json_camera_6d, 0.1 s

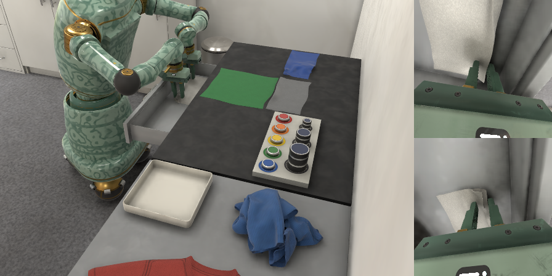R -121 -186 1654, 8 81 58, -94 -13 31, 22. L -77 -288 1790, 8 81 59, -94 -14 32, 18. Base. Camera 1553, 0 -79 -61
{"right": {"position": [-0.121, -0.186, 1.654], "rotation": [-0.329, 0.574, -0.750, -0.941, -0.132, 0.311], "gripper": 0.022}, "left": {"position": [-0.077, -0.288, 1.790], "rotation": [-0.335, 0.576, -0.746, -0.939, -0.135, 0.317], "gripper": 0.018}, "base": [0.000, 0.000, 0.000]}

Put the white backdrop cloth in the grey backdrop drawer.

{"right": {"position": [-0.127, -0.189, 1.655], "rotation": [-0.329, 0.574, -0.750, -0.941, -0.131, 0.312], "gripper": 0.030}, "left": {"position": [-0.078, -0.290, 1.790], "rotation": [-0.335, 0.576, -0.746, -0.938, -0.134, 0.318], "gripper": 0.021}, "base": [0.000, 0.000, 0.000]}
